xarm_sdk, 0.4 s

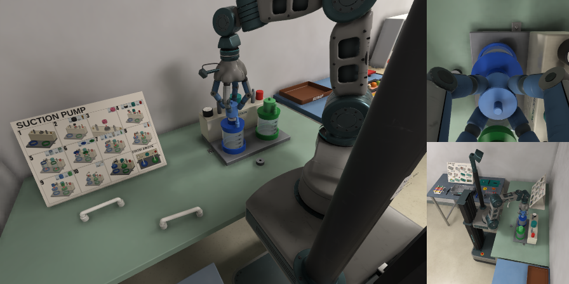R 446 55 212, 0 0 -100, 71 -70 0, 39, tips 0 -29 156, 29 0 156, 0 29 157, -29 0 156. Base. Camera -130 376 534, 75 -30 -59, -43 -90 -9
arm.set_servo_cartesian([446.1, 55.1, 211.8, 180.0, 0.1, 45.3])
arm.set_gripper_position(204)
arm.move_thumb(0.0, -28.8, 156.4)
arm.move_index(29.1, 0.0, 156.3)
arm.move_middle(0.0, 28.7, 157.1)
arm.move_ring(-28.6, 0.0, 156.4)
base.move(0.0, 0.0, 0.0)

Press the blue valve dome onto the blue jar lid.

arm.set_servo_cartesian([445.3, 54.5, 180.5, 180.0, 0.1, 45.3])
arm.set_gripper_position(127)
arm.move_thumb(0.0, -8.4, 146.5)
arm.move_index(-1.3, 0.0, 140.0)
arm.move_middle(0.0, -5.3, 138.1)
arm.move_ring(1.9, 0.0, 140.0)
